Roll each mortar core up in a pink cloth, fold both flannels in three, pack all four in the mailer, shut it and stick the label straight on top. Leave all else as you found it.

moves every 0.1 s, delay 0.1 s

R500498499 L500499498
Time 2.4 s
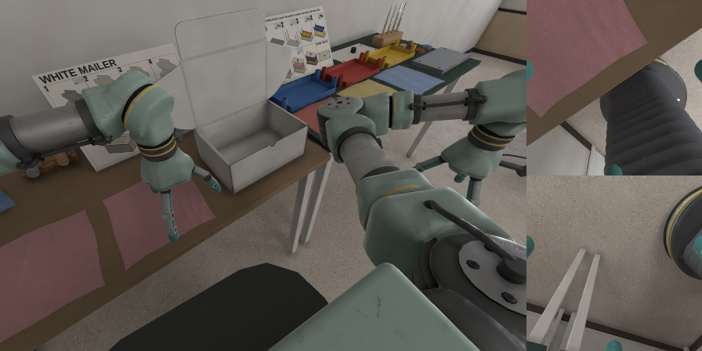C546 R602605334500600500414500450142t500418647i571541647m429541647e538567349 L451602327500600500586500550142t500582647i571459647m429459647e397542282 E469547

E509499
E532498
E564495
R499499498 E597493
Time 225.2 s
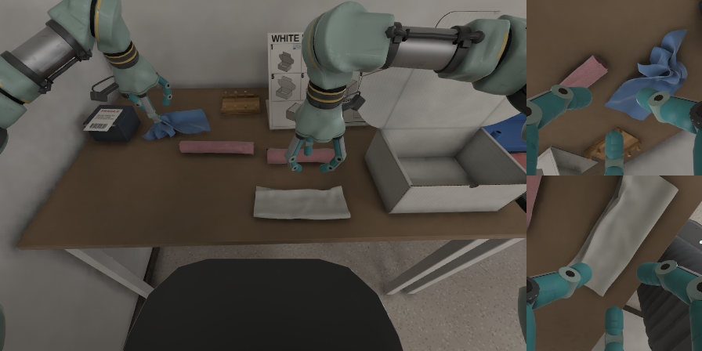C550 R526590336500600501501501400046t500469647i527515646m473515646e594533317 L429588382500596526401495516046t500531647i527484646m473485647e394551309 E500550

hold
hold
hold
hold
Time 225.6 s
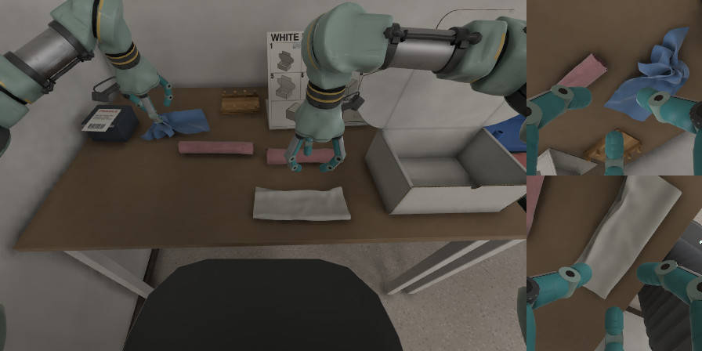C550 R526591336500600500501500400046t500469647i527515646m473515646e593533316 L429589381500597526401495516046t500531647i527484646m473485647e394551308 E500550

hold
hold
hold
Lt500508500i494503501m507504500
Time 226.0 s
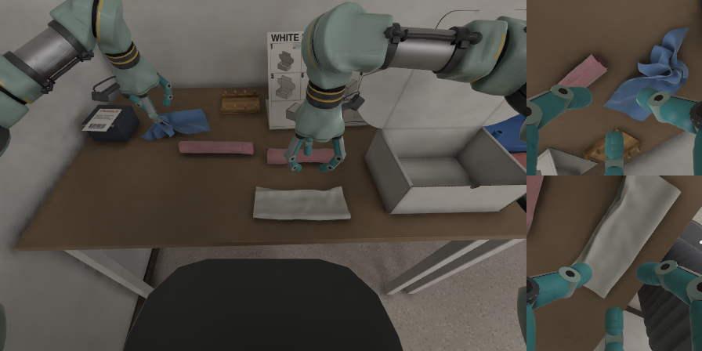C550 R526591337500600500501500400046t500469647i527515646m473515646e594533316 L429589382500597526401495516046t500531647i527484646m473485647e394551308 E500550

Lm506503502
Li494503501m506503501
Li494503501m506503501
Li494504501m508504500
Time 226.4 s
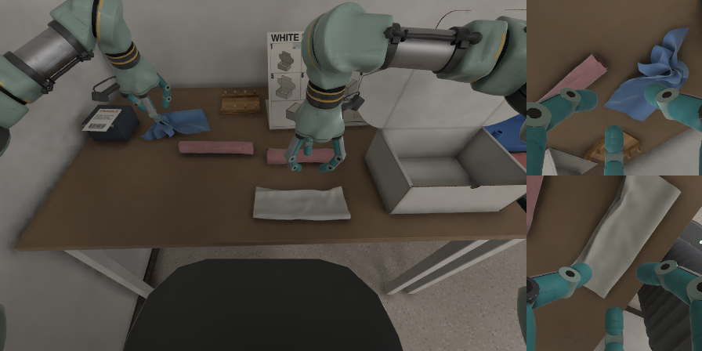C550 R526591336500600500501500400046t500469647i527515646m473515646e594533316 L429589382500597526401495516043t500539647i521487648m479488648e394551308 E500550

Li493504500m508505499
Li492505498m508505498
Li493504498
hold
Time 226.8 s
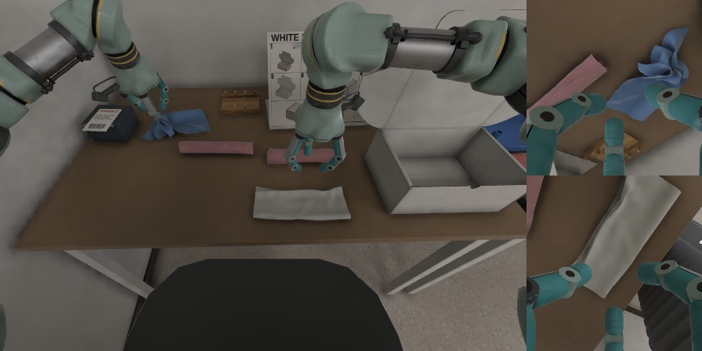C550 R526591336500600500501500400046t500469647i527515646m473515646e594533316 L429589382500597526401495516029t500539647i513492647m488493647e394551308 E500550

hold
L499503502501498500500
L498509507501496499500
L496518513501494498500
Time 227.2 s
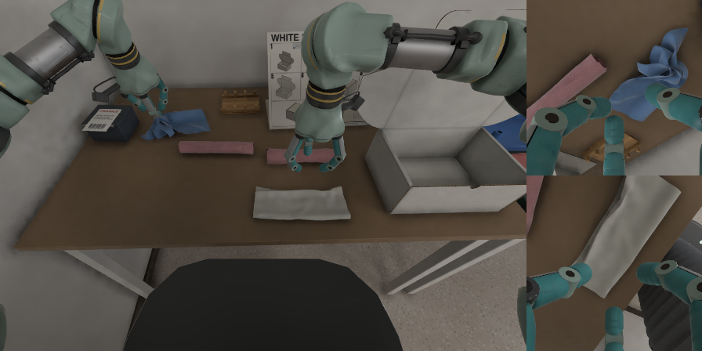C550 R526591336500600500501500400046t500469647i527515646m473515646e594533316 L429590382499596526401495515025t500539647i510494646m490494647e394551308 E500550

L495524517502492497500
L494528519502491497500
L494528520503490497500
L495528520503490497500
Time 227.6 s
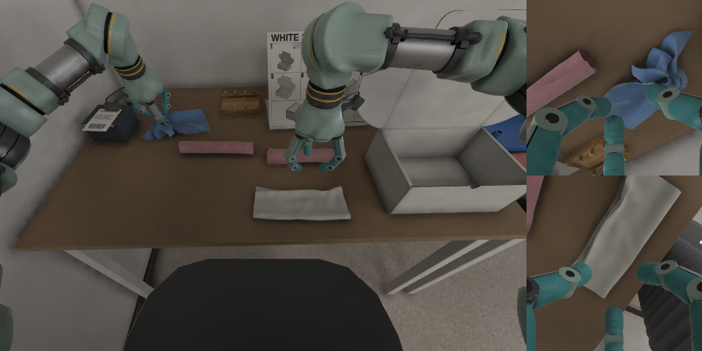C550 R526591337500600500501500400046t500469647i527515646m473515646e594533316 L427599389500596528400499505025t500539647i510494646m490494647e397556310 E500550

L494528520503490498500e515515507
L494528520503490497500e516513508
L494527520503491497500
L495523516502492498500
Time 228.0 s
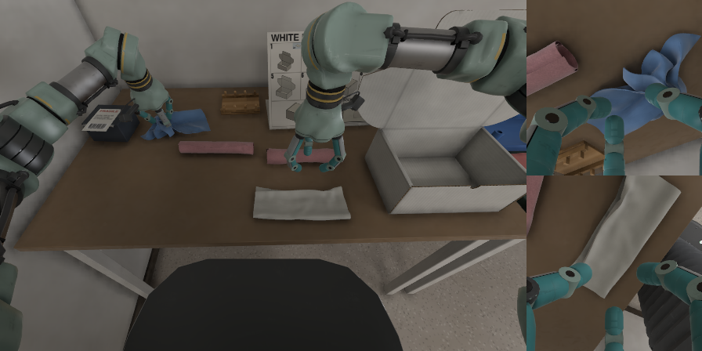C550 R526591336500600500501500400046t500469647i527515646m473515646e594533316 L425609397500595531400502493025t500539647i510494646m490494647e401562312 E500550

L497517512502494499500
L499508506
L500503502501498500500
hold
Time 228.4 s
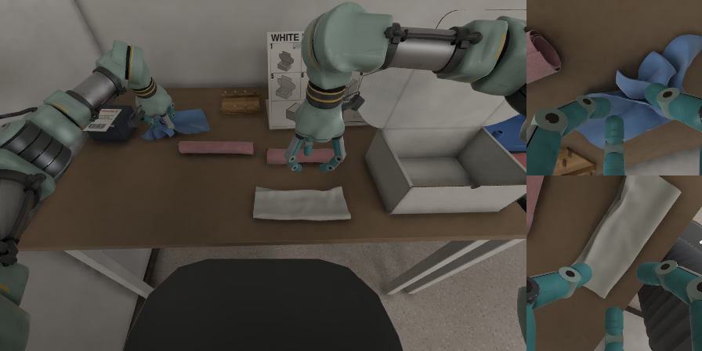C550 R526591336500600500501500400046t500469647i527515646m473515646e594533316 L424615401499595532401504486025t500539647i510494646m490494647e405565313 E500550

hold
hold
L500502500499502500500
L500505501498503501500
L500510503497505501500
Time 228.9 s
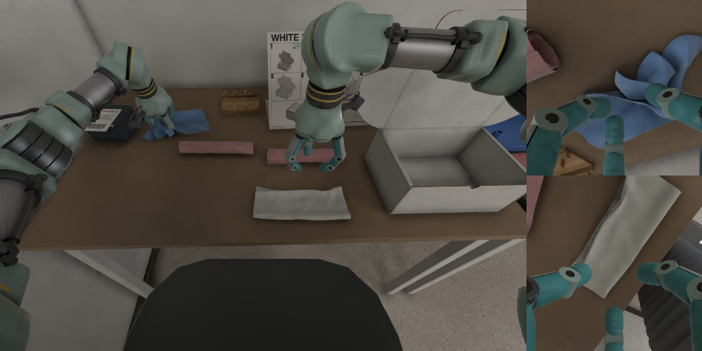C550 R526591336500600500501500400046t500469647i527515646m473515646e594533316 L423616401499595532401504486025t500539647i510494646m490494647e406566314 E500550

L500513505497506502500
L500516505497506502500
L500516505498505502500
L500514503499503501500
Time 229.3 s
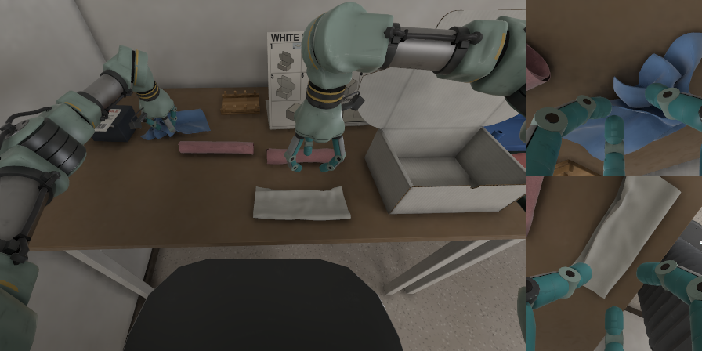C550 R526591336500600500501500400046t500469647i527515646m473515646e594533316 L423621403500596528400502493025t500539647i510494646m490494647e411566316 E500550

L500511502
L500509501
L500508501
L500507501
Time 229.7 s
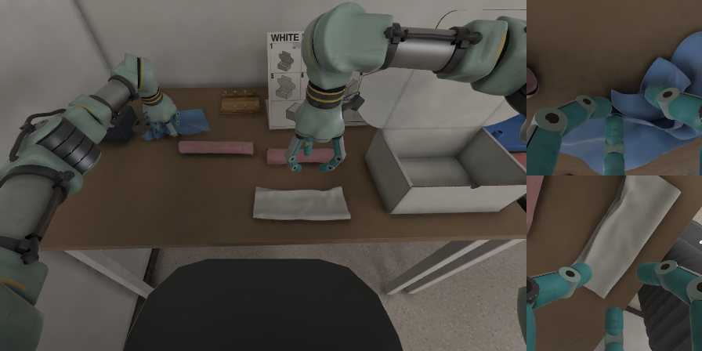C550 R526591336500600500501500400046t500469647i527515646m473515646e594533316 L423626405500596527400501495025t500539647i510494646m490494647e416567318 E500550

L501505500
hold
hold
hold
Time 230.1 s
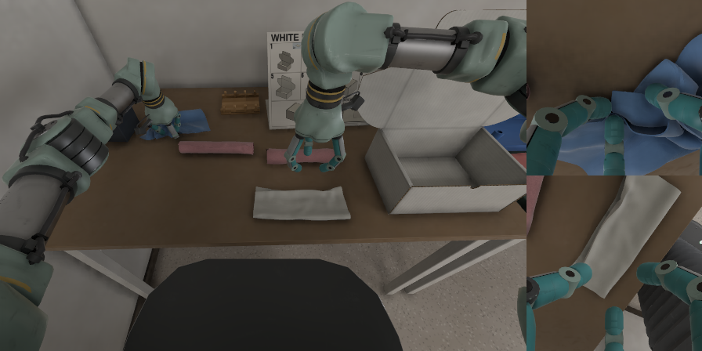C550 R526591336500600500501500400046t500469647i527515646m473515646e594533316 L423628406500596527400501495025t500539647i510494646m490494647e418568319 E500550

hold
hold
L500498497
L500498496
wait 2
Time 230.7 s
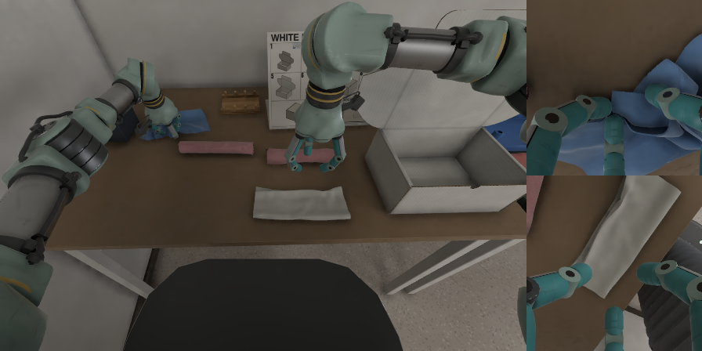C550 R526591336500600500501500400046t500469647i527515646m473515646e594533316 L423628406500596528400501495025t500539647i510494646m490494647e418568318 E500550

hold
Lt500499500
Lt500492502
Lt500492503
Lt500491502
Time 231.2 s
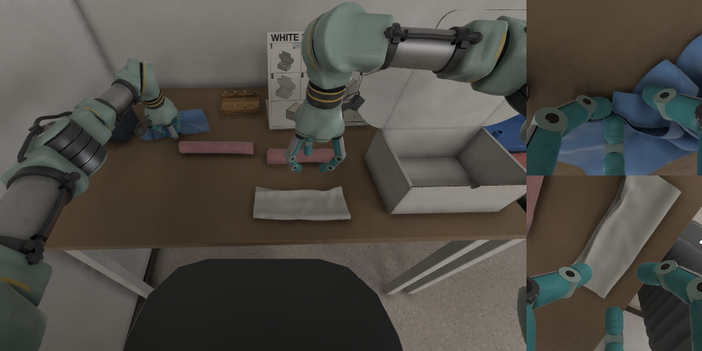C550 R526591336500600500501500400046t500469647i527515646m473515646e594533316 L423629405500596528400501495022t500535648i510494646m490494647e417568318 E500550

Lt500488500
Lt500486498
Lt500485497
Lt500485496
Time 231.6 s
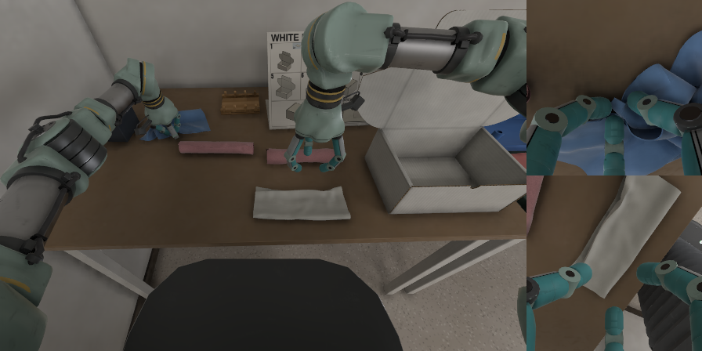C550 R526591336500600500501500400046t500469647i527515646m473515646e594533316 L423628405500596528400501495013t500520648i510494646m490494647e417568318 E500550

Lt500486496
Lt500488496
hold
hold
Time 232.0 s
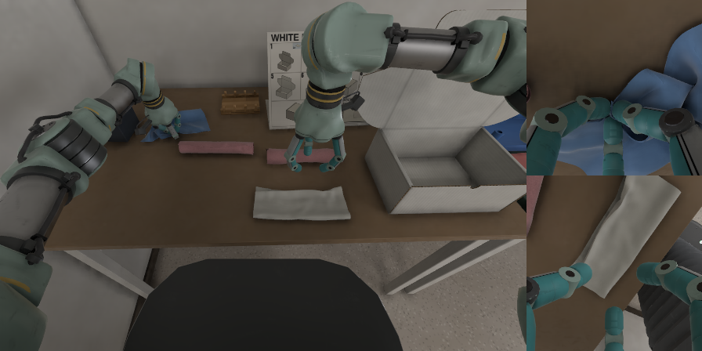C550 R526591336500600500501500400046t500469647i527515646m473515646e594533316 L423628405500596528400501495005t500506645i510493647m489492647e417568318 E500550

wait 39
L500495498
L499491498501501500500
L498485498
L498481498502501501500
L498478498502501501500
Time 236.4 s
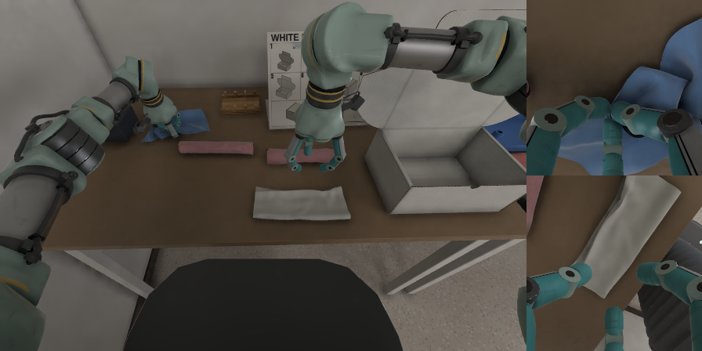C550 R526591336500600500501500400046t500469647i527515646m473515646e594533316 L422626405500596528400501496005t500505645i510493647m489492647e416567318 E500550

L498478498503502501500
L498478498
L497478499503502500500
L496473500504502501500
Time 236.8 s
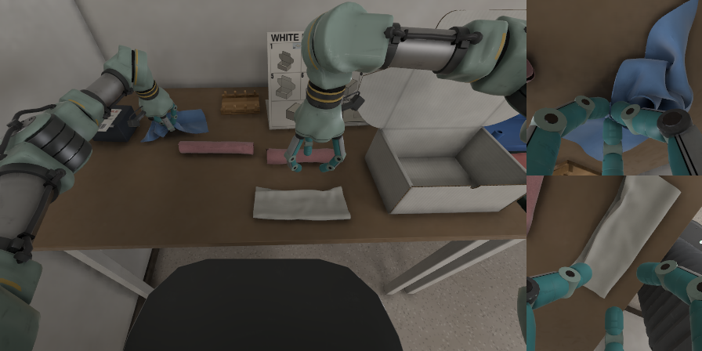C550 R526591336500600500501500400046t500469647i527515646m473515646e594533316 L421619406499595531400500498005t500505645i510493647m489492647e412565317 E500550

L496468500505503501500
L495463500505504501500
L495461500506504501500
L495461501506504502500
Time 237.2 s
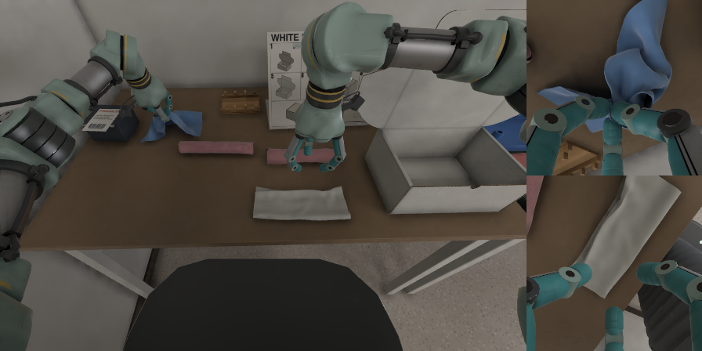C550 R526591336500600500501500400046t500469647i527515646m473515646e594533316 L420609406499593536400499501005t500505645i510493647m489492647e408560316 E500550

L496462501507504502500
L496462501506505502500
L496461500507505502500
L498460499507505502500
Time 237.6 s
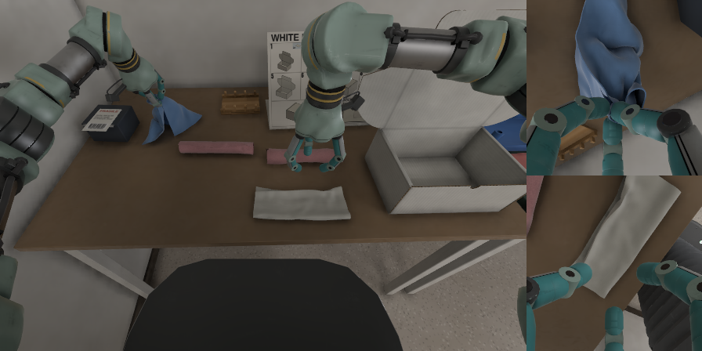C550 R526591336500600500501500400046t500469647i527515646m473515646e594533316 L418596408499590543400496506005t500505645i510493647m489492647e404555314 E500550

L499463499507504502500
L500474499
L500486499502501501500
hold
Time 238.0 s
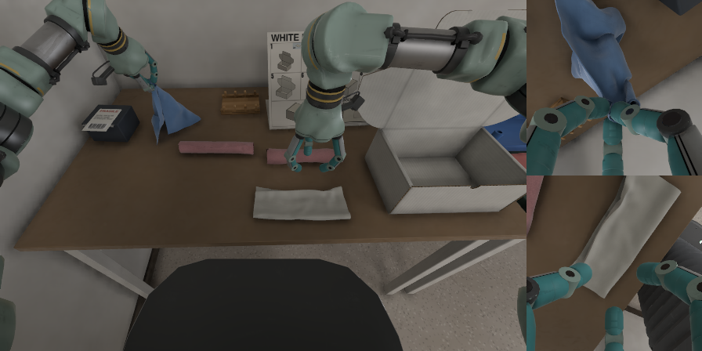C550 R526591336500600500501500400046t500469647i527515646m473515646e594533316 L417584408500587550401494511005t500505645i510493647m489492647e401550312 E500550

hold
hold
hold
hold
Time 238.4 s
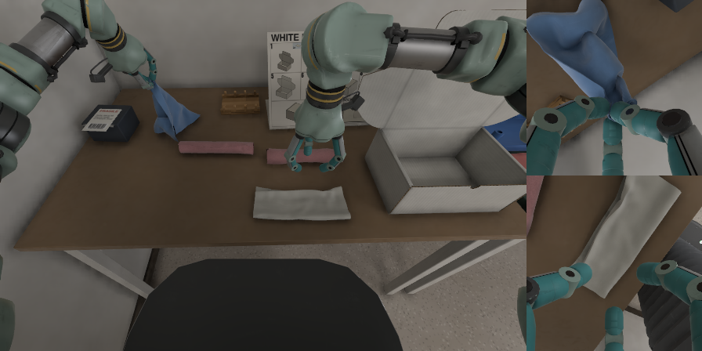C550 R526591336500600500501500400046t500469647i527515646m473515646e594533316 L417583408499587550401493511005t500505645i510493647m489492647e401550312 E500550

hold
L501499499
hold
hold
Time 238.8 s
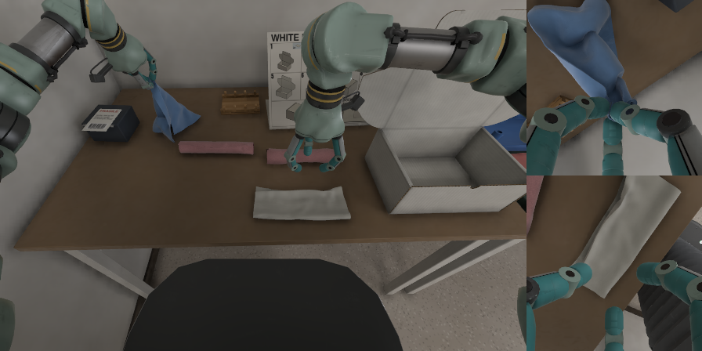C550 R526591336500600500501500400046t500469647i527515646m473515646e594533316 L417583408499587550401493511005t500505645i510493647m489492647e401550312 E500550

hold
hold
hold
hold
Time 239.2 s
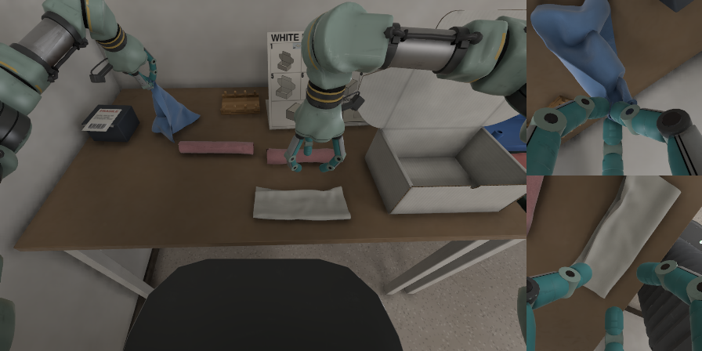C550 R526591336500600500501500400046t500469647i527515646m473515646e594533316 L417583408499587550401493511005t500505644i511493647m489492647e401550312 E500550

hold
hold
hold
hold
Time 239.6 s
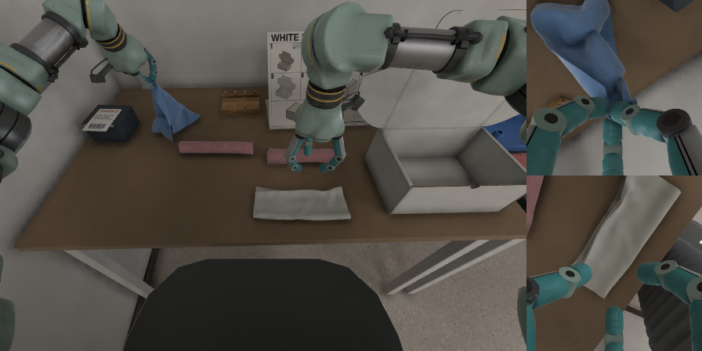C550 R526591336500600500501500400046t500469647i527515646m473515646e594533316 L417583408499587550401493511005t500505644i511493647m489492647e401550312 E500550

hold
hold
hold
hold
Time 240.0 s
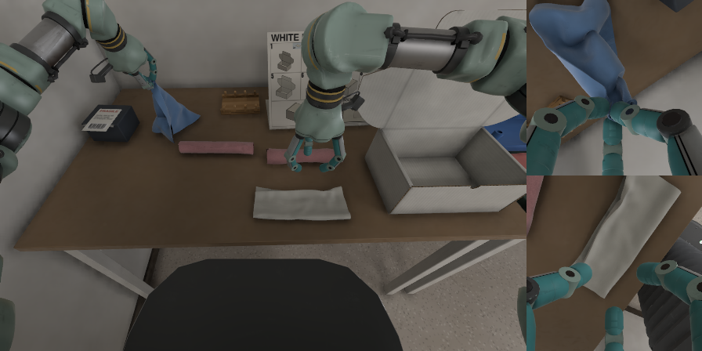C550 R526591336500600500501500400046t500469647i527515646m473515646e594533316 L417583408499587550401493511005t500505644i511493647m489492647e401550312 E500550

hold
hold
hold
L501492498501501501500
L501484498503501501500
